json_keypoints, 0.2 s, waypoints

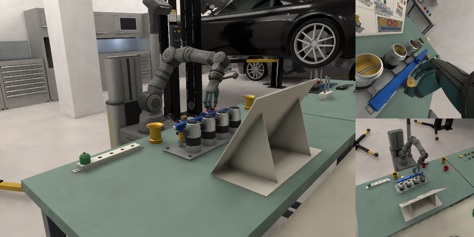R 453 28 127, 1 0 -100, 13 -99 0, 32, tips 13 17 105, 18 61 106, 4 62 106. Base. Camera 1188 -921 419, -68 68 -28, 71 70 -4
{"arm": {"points": [452.4, 27.7, 246.9, 449.9, 53.8, 126.9, 456.5, 2.5, 126.8], "thumb": [13.0, 17.5, 104.8], "index": [17.6, 61.3, 105.6], "middle": [3.5, 62.3, 105.8]}, "base": [0.0, 0.0, 0.000]}

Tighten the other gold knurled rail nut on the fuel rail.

{"arm": {"points": [453.1, 30.4, 243.9, 435.9, 49.0, 123.8, 470.5, 11.2, 123.9], "thumb": [13.1, 16.7, 104.8], "index": [17.6, 61.5, 105.5]}, "base": [0.1, 0.1, 0.000]}
